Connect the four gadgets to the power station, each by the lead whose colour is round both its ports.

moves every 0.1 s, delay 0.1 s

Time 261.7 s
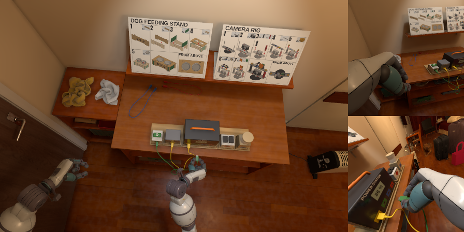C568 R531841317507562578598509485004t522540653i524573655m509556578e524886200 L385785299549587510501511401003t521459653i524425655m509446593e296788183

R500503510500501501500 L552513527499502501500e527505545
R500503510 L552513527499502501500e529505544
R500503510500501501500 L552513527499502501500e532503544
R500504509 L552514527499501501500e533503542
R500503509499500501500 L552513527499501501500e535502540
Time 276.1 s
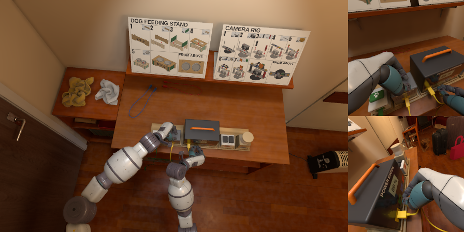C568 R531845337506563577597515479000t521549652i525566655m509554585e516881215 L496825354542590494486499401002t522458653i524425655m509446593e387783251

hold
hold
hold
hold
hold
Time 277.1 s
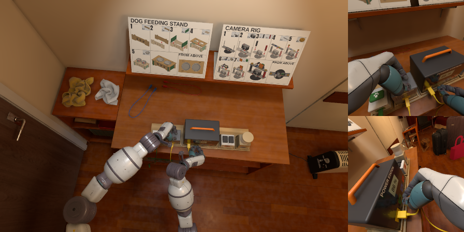C568 R531845337506563577597515479000t521549652i525566655m509554585e516881215 L496825354542590494486499401002t522458653i524425655m509446593e387783251

hold
hold
hold
Lt494507502
hold
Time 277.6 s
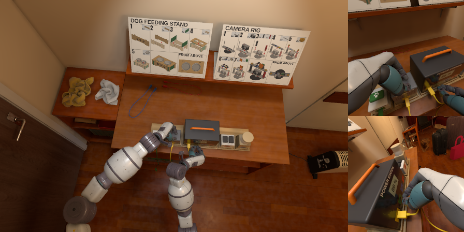C568 R531845337506563577597515479000t521549652i525566655m509554585e516881215 L496825354542590494486499401002t522458653i524425655m509446593e387783251

hold
hold
Rt501503500
Lt493508501
hold
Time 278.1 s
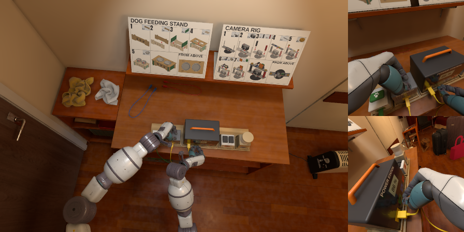C568 R531845337506563577597515479000t521549652i525566655m509554585e516881215 L496825354542590494486499401002t522458654i524425655m509446593e387783251

hold
hold
hold
hold
Lt493508501
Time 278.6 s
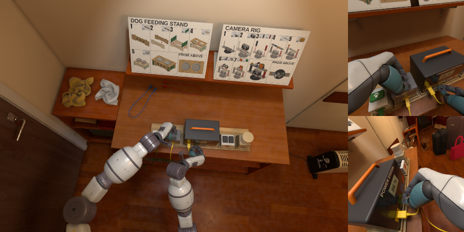C568 R531845337506563577597515479000t521549653i525566655m509554585e516881215 L496825354542590494486499401002t522458654i524425655m509446593e387783251

hold
hold
hold
Rt501502499
Lt493509501
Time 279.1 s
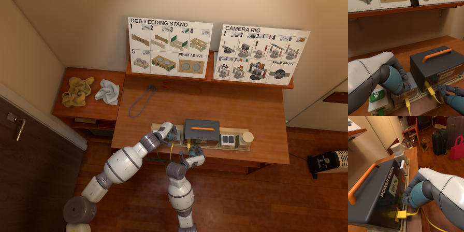C568 R531845337506563577597515479000t521549653i525566655m509554585e516881215 L496825354542590494486499401002t522458653i524425655m509446593e387783251

hold
hold
Rt500502499
Lt493508501
hold
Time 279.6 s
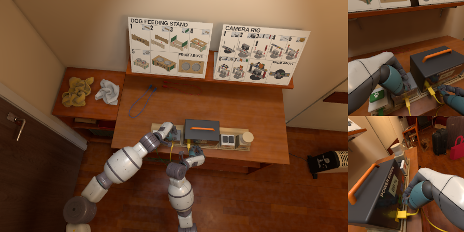C568 R531845337506563577597515479000t521549652i525566655m509554585e516881215 L496825354542590494486499401002t522458653i524425655m509446593e387783251

hold
hold
hold
hold
hold
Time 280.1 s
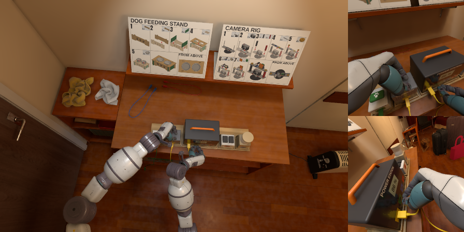C568 R531845337506563577597515479000t521549652i525566655m509554585e516881215 L496825354542590494486499401002t522458653i524425655m509446593e387783251

hold
hold
hold
hold
hold
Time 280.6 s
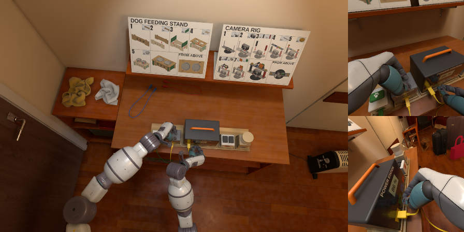C568 R531845337506563577597515479000t521549652i525566655m509554585e516881215 L496825354542590494486499401002t522458653i524425655m509446593e387783251

hold
hold
hold
hold
hold
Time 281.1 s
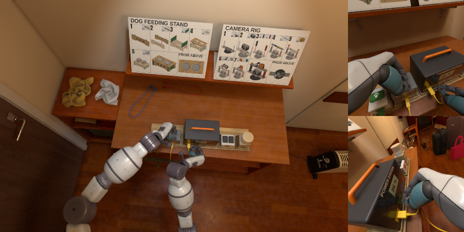C568 R531845337506563577597515479000t521549652i525566655m509554585e516881215 L496825354542590494486499401002t522458653i524425655m509446593e387783251

Lt492508500
hold
hold
hold
hold
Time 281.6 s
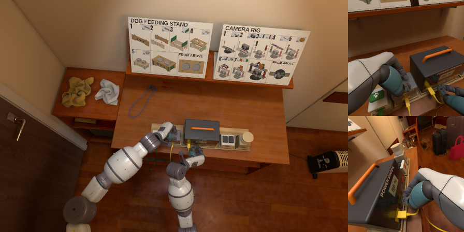C568 R531845337506563577597515479000t521549652i525566655m509554585e516881215 L496826354542590494486500401003t522459652i524426655m509446593e387783251

Lt493506502
Rt501503500 Lt492506502
hold
Lt492506501
hold
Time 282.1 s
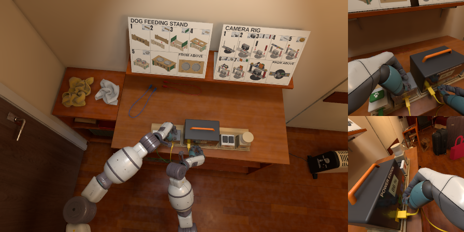C568 R531845337506563577597515479000t521549653i525566655m509554585e516881215 L496825354542590494486500401002t522458653i524425655m509446593e387783251

hold
hold
hold
hold
hold
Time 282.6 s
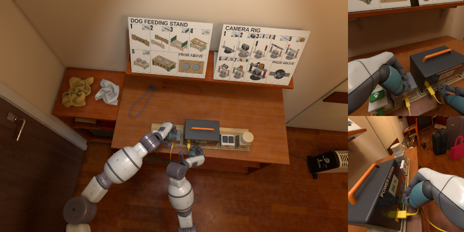C568 R531845337506563577597515479000t521549653i525566655m509554585e516881215 L496825354542590494486499401002t522458653i524425655m509446593e387783251

hold
Rt501502499
hold
hold
hold
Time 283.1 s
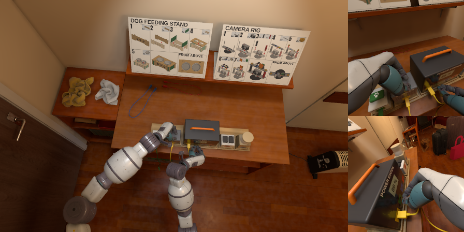C568 R531845337506563577597515479000t521549653i525566655m509554585e516881215 L496825354542590494486499401002t522458653i524425655m509446593e387783251

hold
hold
hold
hold
hold
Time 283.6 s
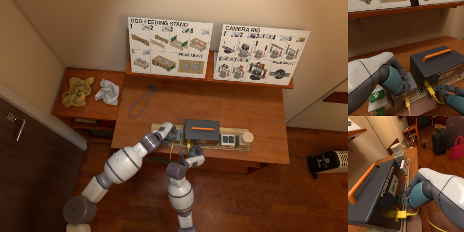C568 R531845337506563577597515479000t521549652i525566655m509554585e516881215 L496825354542590494486499401002t522458653i524425655m509446593e387783251

hold
hold
hold
hold
Rt500502499
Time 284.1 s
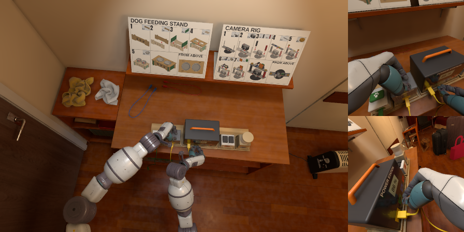C568 R531845337506563577597515479000t521549652i525566655m509554585e516881215 L496825354542590494486499401002t522458653i524425655m509446593e387783251

hold
hold
hold
hold
hold
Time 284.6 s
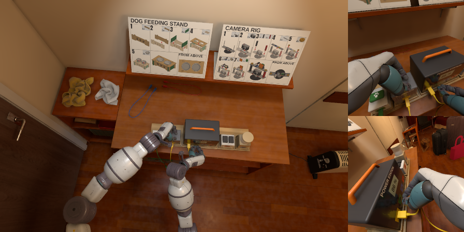C568 R531845337506563577597515479000t521549652i525566655m509554585e516881215 L496825354542590494486499401002t522458653i524425655m509446593e387783251

hold
hold
hold
hold
hold
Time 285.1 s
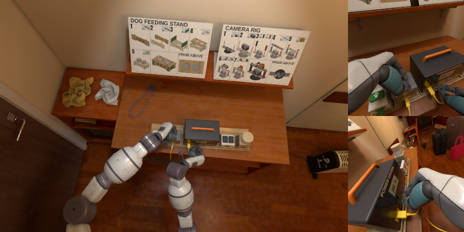C568 R531845337506563577597515479000t521549652i525566655m509554585e516881215 L496825354542590494486499401002t522458653i524425655m509446593e387783251

hold
hold
hold
hold
hold
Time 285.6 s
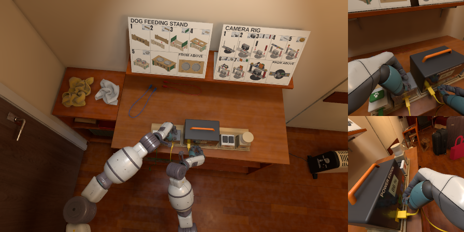C568 R531845337506563577597515479000t521549652i525566655m509554585e516881215 L496825354542590494486499401002t522458653i524425655m509446593e387783251

hold
hold
hold
hold
hold
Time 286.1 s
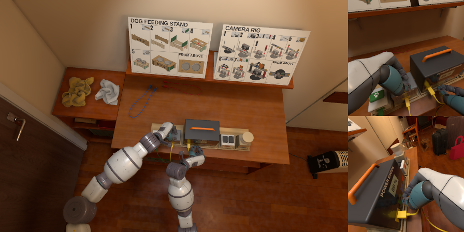C568 R531845337506563577597515479000t521549652i525566655m509554585e516881215 L496825354542590494486499401002t522458653i524425655m509446593e387783251

hold
hold
hold
hold
Rt501503500
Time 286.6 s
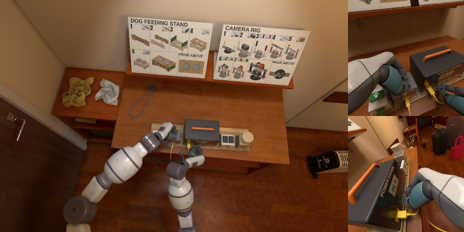C568 R531845337506563577597515479000t521549652i525566655m509554585e516881215 L496825354542590494486499401002t522458653i524425655m509446593e387783251

hold
hold
hold
hold
hold
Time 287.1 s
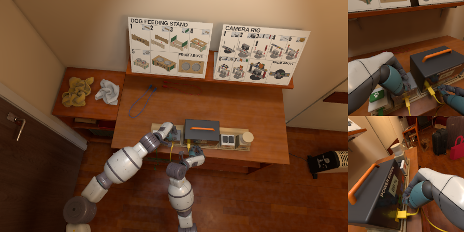C568 R531845337506563577597515479000t521549653i525566655m509554585e516881215 L496825354542590494486499401002t522458653i524425655m509446593e387783251

hold
hold
hold
hold
Rt501502499
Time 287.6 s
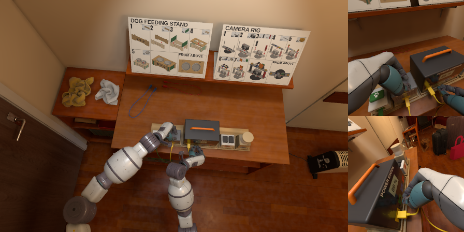C568 R531845337506563577597515479000t521549653i525566655m509554585e516881215 L496825354542590494486499401002t522458653i524425655m509446593e387783251

hold
hold
hold
hold
hold
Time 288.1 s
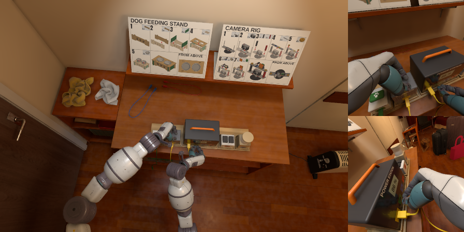C568 R531845337506563577597515479000t521549652i525566655m509554585e516881215 L496825354542590494486499401002t522458653i524425655m509446593e387783251

hold
hold
hold
hold
hold
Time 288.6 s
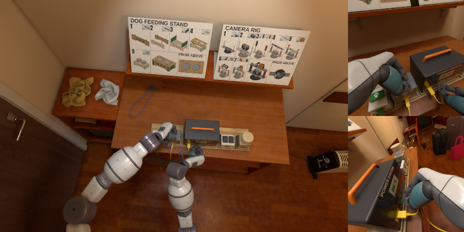C568 R531845337506563577597515479000t521549652i525566655m509554585e516881215 L496825354542590494486499401002t522458653i524425655m509446593e387783251

hold
hold
hold
hold
hold
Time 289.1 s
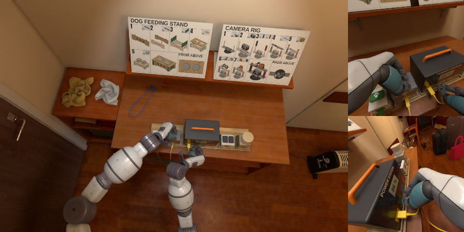C568 R531845337506563577597515479000t521549652i525566655m509554585e516881215 L496825354542590494486499401002t522458653i524425655m509446593e387783251

hold
hold
hold
hold
hold
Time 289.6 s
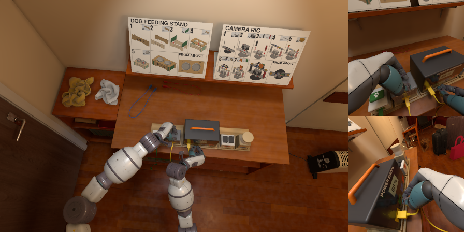C568 R531845337506563577597515479000t521549652i525566655m509554585e516881215 L496825354542590494486499401002t522458653i524425655m509446593e387783251

hold
hold
hold
hold
hold
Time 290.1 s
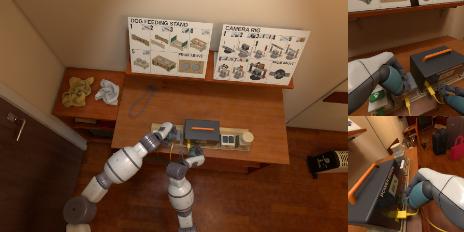C568 R531845337506563577597515479000t521549652i525566655m509554585e516881215 L496825354542590494486499401002t522458653i524425655m509446593e387783251

Rt500502499
hold
hold
hold
Lt493507501
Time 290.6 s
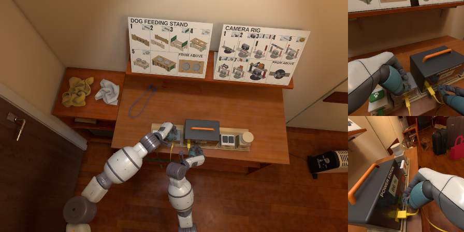C568 R531845337506563577597515479000t521549652i525566655m509554585e516881215 L496825354542590494486499401002t522458653i524425655m509446593e387783251

hold
hold
hold
hold
hold
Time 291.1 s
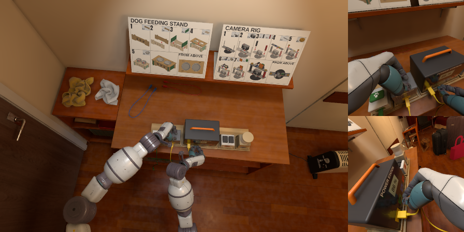C568 R531845337506563577597515479000t521549652i525566655m509554585e516881215 L496825354542590494486499401002t522458653i524425655m509446593e387783251

hold
hold
hold
hold
hold
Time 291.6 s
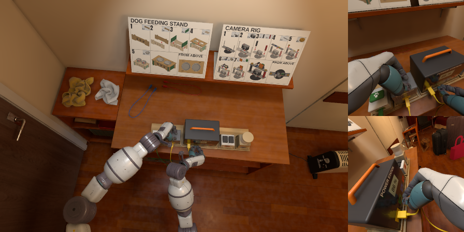C568 R531845337506563577597515479000t521549652i525566655m509554585e516881215 L496825354542590494486499401002t522458653i524425655m509446593e387783251

hold
Lt493506501
hold
hold
hold
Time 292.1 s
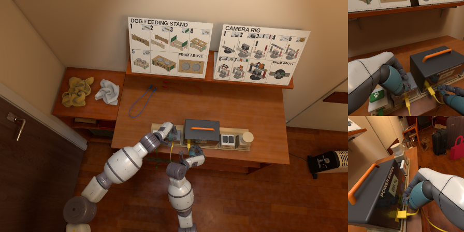C568 R531845337506563577597515479000t521549652i525566655m509554585e516881215 L496825354542590494486499401002t522458653i524425655m509446593e387783251

hold
hold
hold
hold
hold
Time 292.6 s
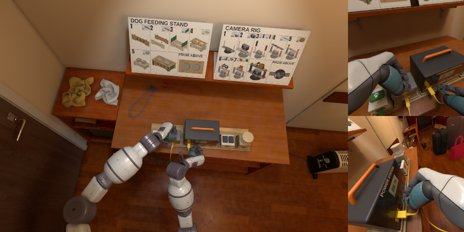C568 R531845337506563577597515479000t521549652i525566655m509554585e516881215 L496825354542590494486499401002t522458653i524425655m509446593e387783251

hold
hold
hold
Rt501503500
hold
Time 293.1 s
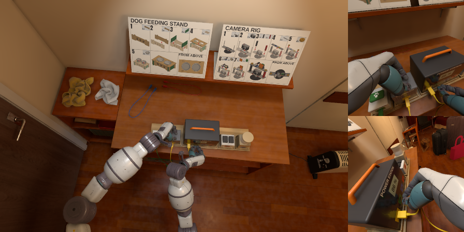C568 R531845337506563577597515479000t521549652i525566655m509554585e516881215 L496825354542590494486499401002t522458653i524425655m509446593e387783251

hold
hold
hold
hold
hold
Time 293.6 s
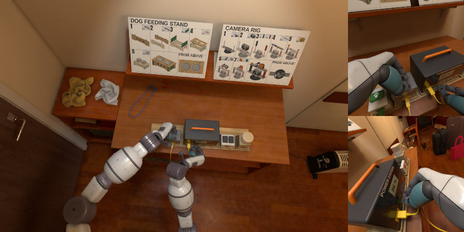C568 R531845337506563577597515479000t521549653i525566655m509554585e516881215 L496825354542590494486499401002t522458653i524425655m509446593e387783251

hold
hold
hold
Rt501502499
hold
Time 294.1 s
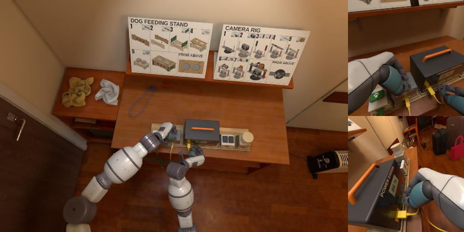C568 R531845337506563577597515479000t521549653i525566655m509554585e516881215 L496825354542590494486499401002t522458653i524425655m509446593e387783251

hold
hold
hold
Lt492506501
hold
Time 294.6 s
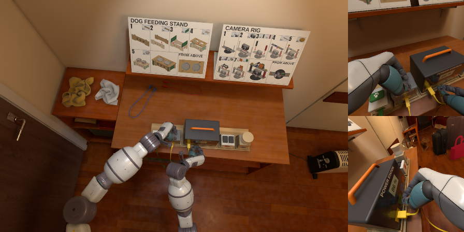C568 R531845337506563577597515479000t521549652i525566655m509554585e516881215 L496825354542590494486499401002t522458653i524425655m509446593e387783251

hold
hold
hold
hold
hold
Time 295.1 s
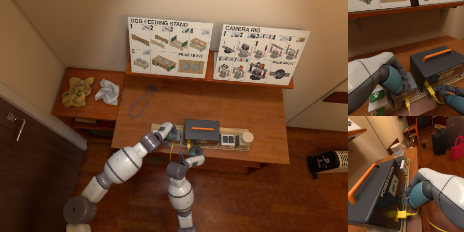C568 R531845337506563577597515479000t521549652i525566655m509554585e516881215 L496825354542590494486499401002t522458653i524425655m509446593e387783251

hold
hold
hold
hold
R499500489e504503493 L500502501
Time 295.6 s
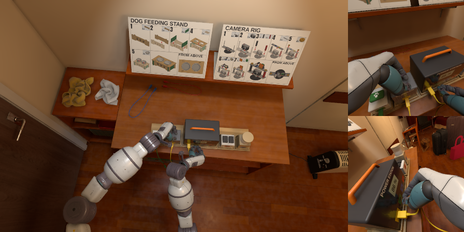C568 R531845337506563577597515479000t521549652i525566655m509554585e516881215 L496825354542590494486499401002t522458653i524425655m509446593e387783251

R499498475t500497500i499503501m500500502e506507484 L500491501
R499496459500499499500t500486501i498515502m500500505e508511473 L500481501t493506501e497482501
R499493449500498498500t500478500i497523500m500500507e511512464 L499474500t500501500e497473501
R498492443501494495500t500481500i498520499m500500506e518512455 L499481499t505496499e498479500
R496494446501490493500e526511451 L500492499t506495499e499491500
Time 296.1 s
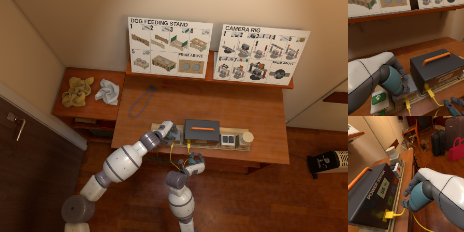C568 R530843323506563577597514481009t521537653i524579657m509554590e520884206 L496819355542591494487500401008t515464654i524425655m509446593e386777251

R489502461498483494500t500497500i499504499e528508456
R481507478495477496500e527502466
R476510489494474498500i500499500e526499474 Lt501499500
R474511493494474498500e526497479
R474511494494474497500e527496483
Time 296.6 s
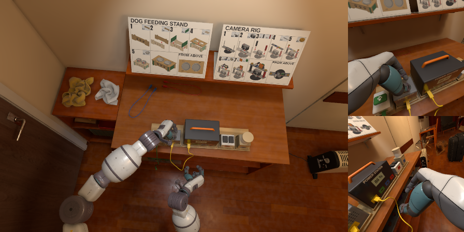C568 R522844306488566574599506511025t521527653i522590655m509554593e532887186 L496817354542591494487500401003t521459653i524425655m509446593e386774251

R473511495494473497500e528494486
R473511495494473497500e530493489
R473511495495473496500e531491491
R473511495496473496500t501501500e531489494
R472511495496473496500e531488497
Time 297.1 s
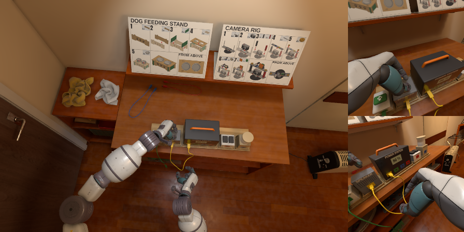C568 R508850302462574556585504552024t521527653i522589655m509554593e546884180 L496817354542591494487500401003t521459653i524425655m509446593e386774251

R472511495496473495500e530486501
R472512495497474494500e529485504
R472511496497474495500
R472512496497474495500
R471511496498473494500
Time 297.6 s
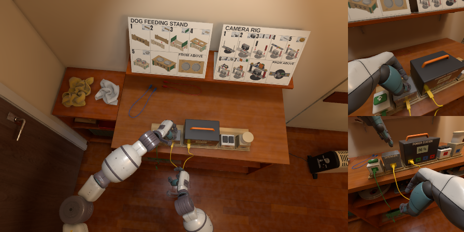C568 R493855298450581531554502584024t522527653i522589655m509554593e560877181 L496817354542591494487500401003t521459653i524425655m509446593e386774251

R470514496499474493500
R468524496499477491500
R468536497498481489500
R471546499498487488500
R475551501498493487500
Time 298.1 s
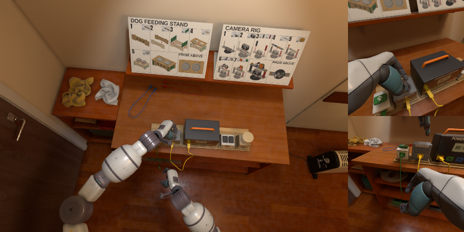C568 R478866295455589508516500599024t522527653i522589655m509554593e568871189 L496817354542591494487500401003t521459653i524425655m509446593e386774251

R477554500499496487500
R477554500499497486500e482509508
R477554500499497486500e480509508
R477554501499497486500e477510508
R477554500500497486500e474511506
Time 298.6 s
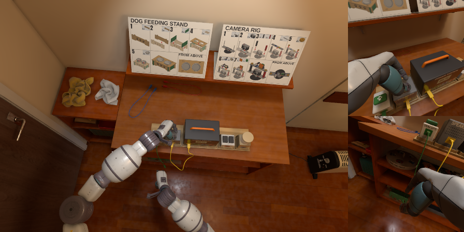C568 R467893295477597502507500600024t522528653i522589655m509554593e560875194 L496817354542591494487500401003t521459653i524425655m509446593e386774251

R477554500500498486500e473511506
R478554500500498486500
R479554503500498486500
R482555507501498485500
R486554513502499485500e468507514
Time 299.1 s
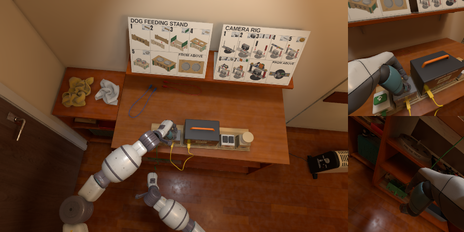C568 R457921295501600500503500600024t522528653i522589655m509554593e546880198 L496817354542591494487500401003t521459653i524425655m509446593e386774251

R492553520502500484500e468504518
R496551526503500483500e466502521
R498550529503500483500e463501521
R500550530504501484500e460500522
R500549530504502484500e457498523
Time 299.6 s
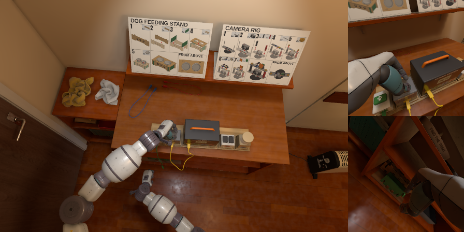C568 R454950307533594503501496600024t522528653i522589655m509554593e524882209 L496817354542591494487500401003t521459653i524425655m509446593e386774251

R500548529504502484500
R500541525503501487500
R500531519503501490500
R500517511502500495500
R500506504
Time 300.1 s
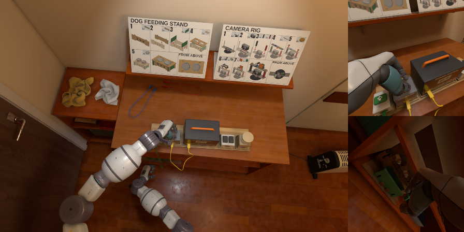C568 R455969319553584506502492600024t522528653i522589655m509554593e506880218 L496817355542591494487500401003t521459653i524425655m509446593e386774251

hold
hold
hold
hold
hold
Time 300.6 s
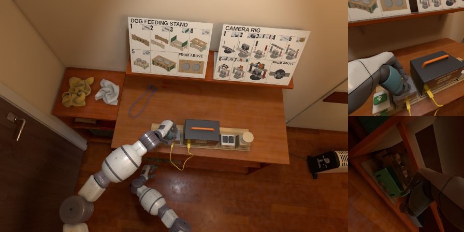C568 R455970320554584507502491600024t522528653i522589655m509554593e504880219 L496817354542591494487500401003t521459653i524425655m509446593e386774251

R499500499
hold
hold
hold
hold
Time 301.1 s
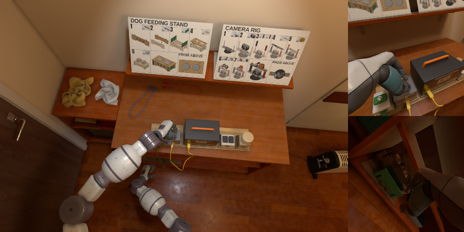C568 R455970320554584507502491600024t522528653i522589655m509554593e504880219 L496817354542591494487500401003t521459653i524425655m509446593e386774251

hold
hold
hold
hold
hold
